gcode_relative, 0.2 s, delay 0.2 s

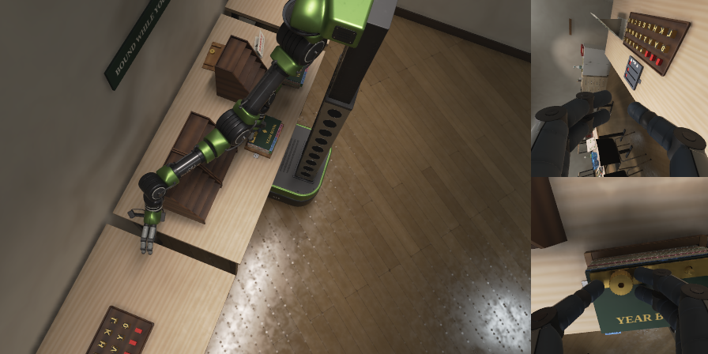R 189 263 88, 0 0 -100, -8 -100 0, 32, tips 0 -25 145, 12 24 146, -12 24 146. L 358 924 300, -19 91 -37, 13 -35 -93, 18, tips 0 18 146, 12 -17 147, -12 -17 147. Base. Camera -12 1059 1723, 5 -35 -94, -94 -33 7

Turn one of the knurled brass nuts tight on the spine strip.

T1 G91 G1 X-0.4 Y-0.6 Z0.9 A-0.1 B-0.2 C23.2 S33.3
T2 G91 G1 X0.0 Y0.0 Z0.0 A0.0 B0.0 C0.0 S17.6
